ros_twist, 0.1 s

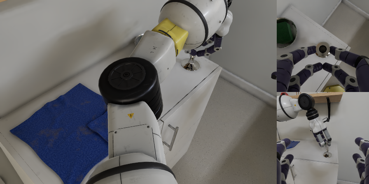R 709 -313 252, 72 69 -7, 69 -72 0, 202, tips 29 -117 235, 29 116 235, -29 116 235, -29 -116 235. L 938 -109 125, 33 -13 -94, -37 -93 0, 34, tips 29 29 234, 29 -30 235, -29 -12 229, -29 11 229. Camera 190 389 728, 65 -23 -72, -25 -96 7

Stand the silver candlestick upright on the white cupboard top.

right_twist: {linear: {x: 0.000, y: 0.000, z: 0.000}, angular: {x: 0.00, y: 0.00, z: 0.00}}
right_gripper: {position: 0.202}
right_thumb: {thumb_x: 0.000, thumb_y: 0.000, thumb_z: 0.000}
right_index: {index_x: 0.000, index_y: 0.000, index_z: 0.000}
right_middle: {middle_x: 0.000, middle_y: 0.000, middle_z: 0.000}
right_ring: {ring_x: 0.000, ring_y: 0.000, ring_z: 0.000}
left_twist: {linear: {x: 0.000, y: 0.000, z: 0.000}, angular: {x: 0.00, y: 0.00, z: 0.00}}
left_gripper: {position: 0.020}
left_thumb: {thumb_x: 0.000, thumb_y: 0.070, thumb_z: 0.020}
left_index: {index_x: 0.000, index_y: -0.120, index_z: 0.040}
left_middle: {middle_x: 0.000, middle_y: 0.000, middle_z: 0.010}
left_ring: {ring_x: 0.000, ring_y: 0.000, ring_z: 0.010}
